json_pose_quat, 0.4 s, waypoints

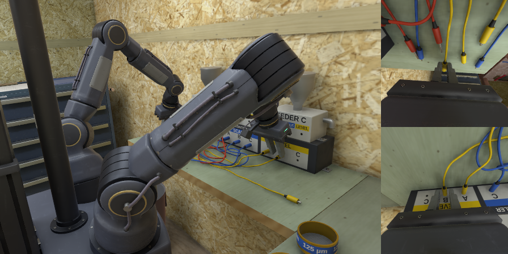R 574 -184 831, 43 1 -90, -1 100 0, 22. L 479 340 816, 0 42 -91, -100 1 0, 11. Base. Camera -126 -678 1180, 56 77 -30, 80 -60 -5
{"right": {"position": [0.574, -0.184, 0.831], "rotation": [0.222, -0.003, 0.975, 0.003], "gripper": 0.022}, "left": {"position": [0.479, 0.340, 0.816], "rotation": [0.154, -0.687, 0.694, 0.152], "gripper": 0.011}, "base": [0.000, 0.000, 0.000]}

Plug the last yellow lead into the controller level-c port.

{"right": {"position": [0.532, -0.215, 0.860], "rotation": [0.218, 0.178, 0.959, -0.038]}, "left": {"position": [0.484, 0.235, 0.897], "rotation": [0.182, -0.532, 0.819, 0.117], "gripper": 0.000}}
